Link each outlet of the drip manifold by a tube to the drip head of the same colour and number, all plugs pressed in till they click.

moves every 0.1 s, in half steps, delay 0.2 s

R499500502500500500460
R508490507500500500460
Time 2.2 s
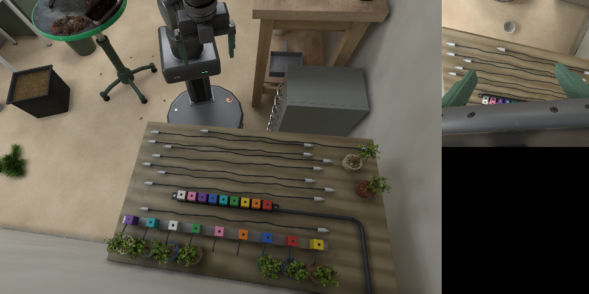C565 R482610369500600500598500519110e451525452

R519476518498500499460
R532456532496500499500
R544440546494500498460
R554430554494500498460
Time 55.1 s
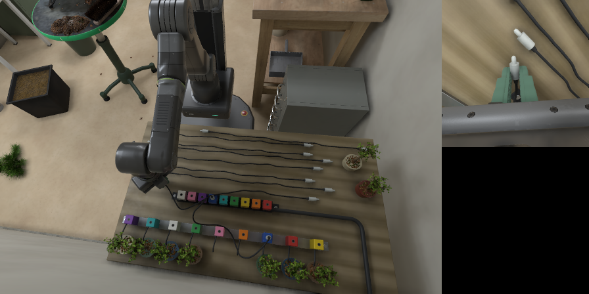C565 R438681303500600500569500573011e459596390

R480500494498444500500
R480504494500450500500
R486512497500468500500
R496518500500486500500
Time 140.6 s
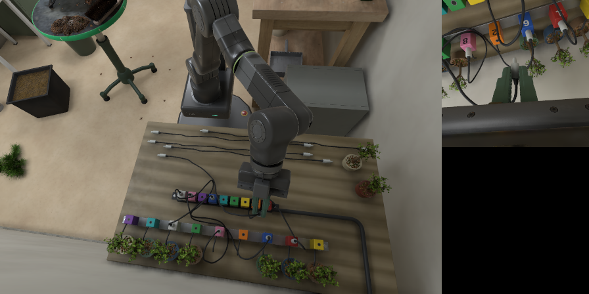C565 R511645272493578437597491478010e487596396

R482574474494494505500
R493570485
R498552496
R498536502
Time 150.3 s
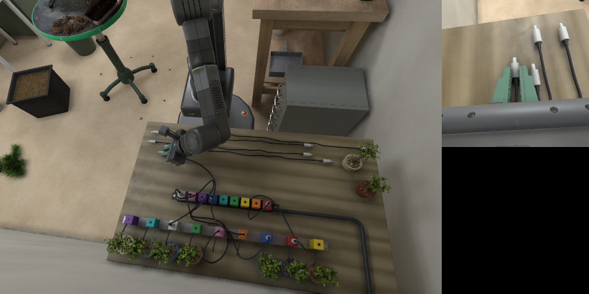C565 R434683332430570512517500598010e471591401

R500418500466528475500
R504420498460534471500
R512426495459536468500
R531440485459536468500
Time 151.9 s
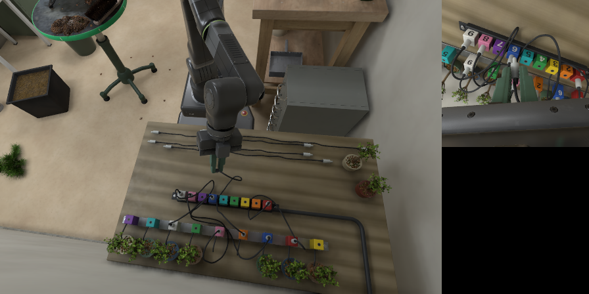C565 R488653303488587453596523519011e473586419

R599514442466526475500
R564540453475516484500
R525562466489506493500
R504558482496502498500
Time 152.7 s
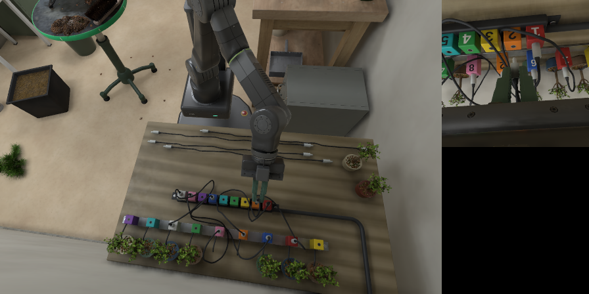C565 R515665286491571430599501488011e485592405

hold
R498500502
R498508502
R498516500
R498516500
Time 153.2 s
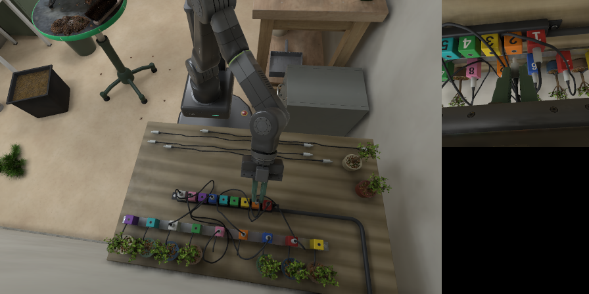C565 R514666286491571430599501488011e485592405

R498514502
R498514502
R498520502
R498528500
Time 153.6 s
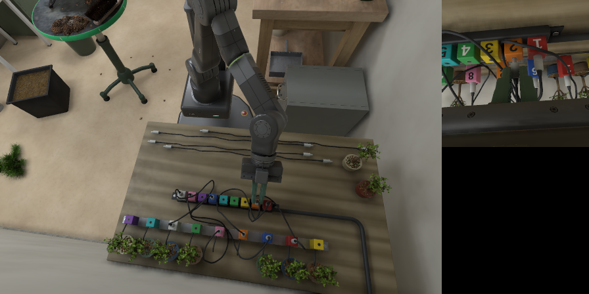C565 R514669285491571430599501488010e486592403

R498534500
R498540500
R498546498506500499500
R496540498
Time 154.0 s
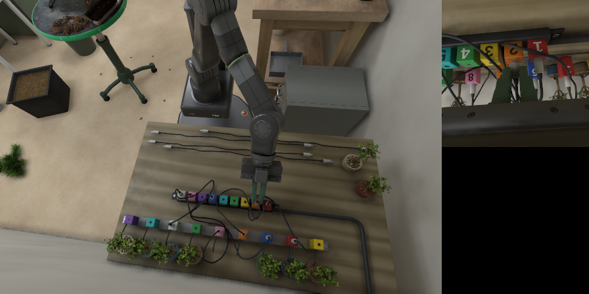C565 R514670285491569428599500488010e486593403

R496542498
hold
R498540498
R498528498
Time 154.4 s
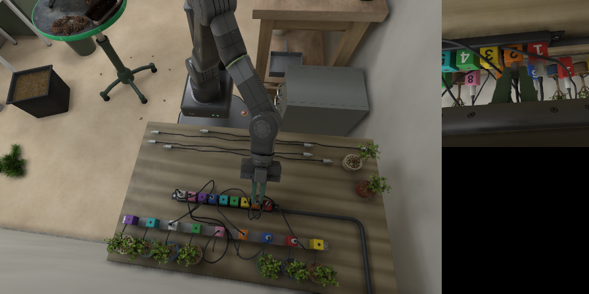C565 R514672286492567427599499488010e486593402

R498514500
R498502500
R498494500
R498492500
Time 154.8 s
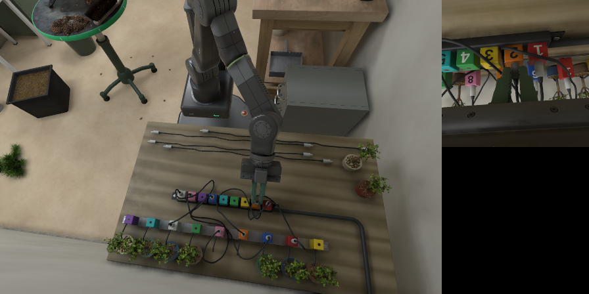C565 R514672286492569428599500488011e486593403

hold
hold
R498494500498500500510
R498496500498500500509
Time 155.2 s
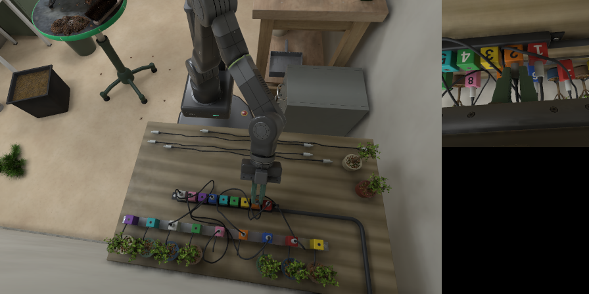C565 R514672285492571430599500488011e486593403

R498500500
R498502500
R498500502
R499492506
R500476520
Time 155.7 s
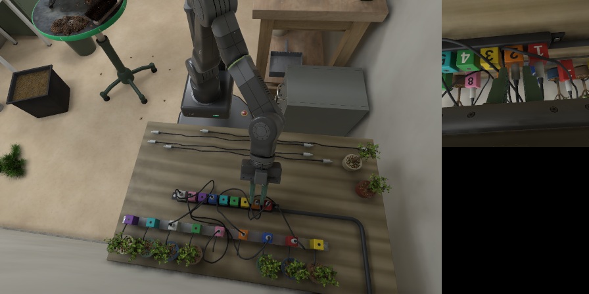C565 R514672285492571430599500488020e486593403

R501460538
R501440562502498502500
R496428576507494507500
R475436580521482516500
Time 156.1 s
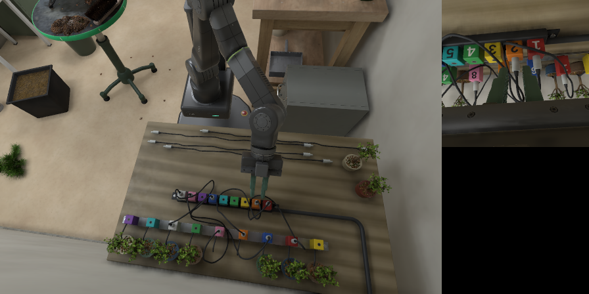C565 R515668289492571430599500488020e484591407

R458454575532472525500
R447474560540466529500
R444490545541464532500
R441500535541464532500
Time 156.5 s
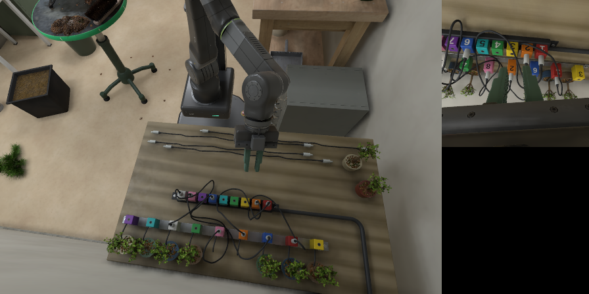C565 R509654307491580441599515505020e476586421

R441502533541464534500
R441502533539464533500
R441502533539464531500
R439504531541466532500
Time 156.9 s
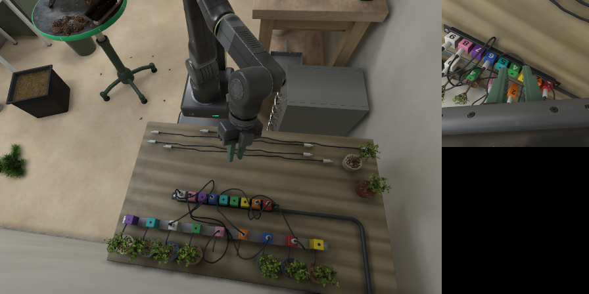C565 R498654314485591461589529534020e474586421

R439504531541466534500
R441502531539466533500
R441502533539466531500
R441502533539464531500
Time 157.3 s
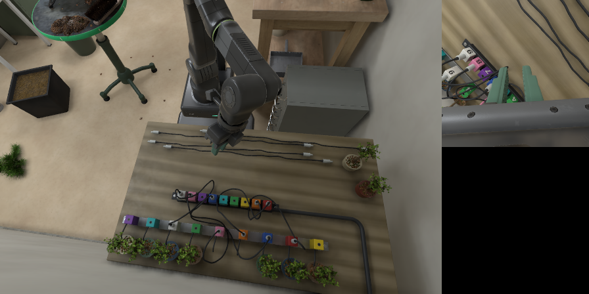C565 R484654322468594486565533569020e475586417

R441502533539464531500
R441502533539466533500
R441504533537466531500
R441512531536468529500
